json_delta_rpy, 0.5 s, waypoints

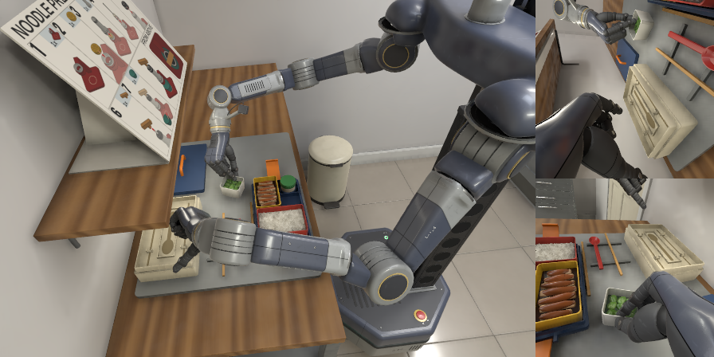R 571 -86 859, -35 26 -90, 59 81 0, 0, tips 14 40 124, 17 51 126, 6 44 64, -10 41 57, -21 40 52. L 685 198 949, 70 0 -71, 1 100 0, 67, tips 15 9 124, 15 -104 124, 6 -43 74, -10 -40 66, -21 -39 59. Base. Camera 502 597 1534, -3 -70 -72, -99 10 -5

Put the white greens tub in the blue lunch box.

{"right": {"position": {"x": -10.1, "y": 5.6, "z": 65.9}, "rotation": {"roll": 0.4, "pitch": 0.3, "yaw": -3.9}, "thumb": {"thumb_x": 5.0, "thumb_y": 23.0, "thumb_z": -10.0}, "index": {"index_x": 4.1, "index_y": -23.8, "index_z": -10.9}, "middle": {"middle_x": 0.0, "middle_y": 1.0, "middle_z": -1.0}, "ring": {"ring_x": 0.1, "ring_y": 2.7, "ring_z": -1.7}, "little": {"little_x": 0.0, "little_y": 1.0, "little_z": -1.0}}, "left": {"position": {"x": -0.8, "y": 0.0, "z": 0.1}, "grip": 0.57, "thumb": {"thumb_x": 0.0, "thumb_y": -10.8, "thumb_z": 1.0}, "index": {"index_x": 0.0, "index_y": 12.7, "index_z": 1.0}, "middle": {"middle_x": 0.0, "middle_y": 0.0, "middle_z": -0.1}, "ring": {"ring_x": 0.0, "ring_y": 0.2, "ring_z": -0.5}, "little": {"little_x": 0.3, "little_y": 0.0, "little_z": 0.0}}}
